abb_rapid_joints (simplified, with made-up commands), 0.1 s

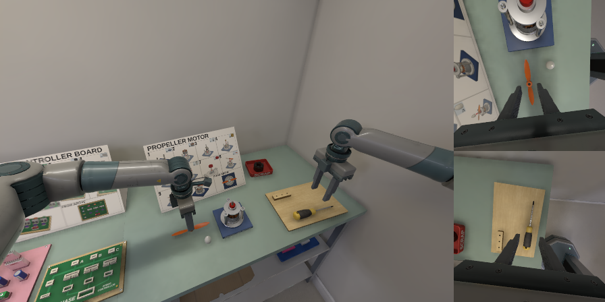R joints 72 71 -73 107 84 -92 -61, 532 -471 145, 0 0 -100, -100 -10 0, 52. L joints 84 21 -102 100 -98 77 1, 568 39 53, 0 0 -100, -99 -17 0, 42. Torso joints 774. Base. Camera 142 -20 667, 80 -17 -57, -20 -98 0
T_ROB_R: MoveAbsJ [72.1,71.1,-72.5,107.1,84.4,-92.0,-60.6], v10, fine, tool0;
T_ROB_R: g_MoveTo 52.3;
T_ROB_L: MoveAbsJ [84.2,20.5,-101.7,99.9,-97.9,77.3,0.7], v10, fine, tool0;
T_ROB_L: g_MoveTo 41.7;
Set_torso [774.0];
Set_base [0.0,0.0,0.0];

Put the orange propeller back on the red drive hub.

T_ROB_L: MoveAbsJ [83.1,20.2,-102.3,99.1,-99.1,76.5,0.6], v50, fine, tool0;
